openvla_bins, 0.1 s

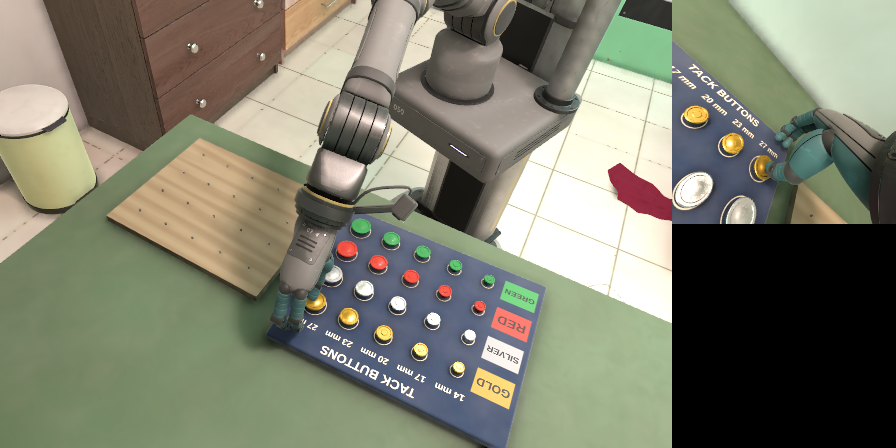R -38 98 598, -8 67 74, -50 61 -61, 31, tips 12 18 103, 20 62 106, 5 62 106. Base. Camera 553, 7 -65 -75

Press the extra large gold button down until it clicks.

128 122 121 128 128 128 110 129 126 128 128 129 128 128 128 128 128 128 128
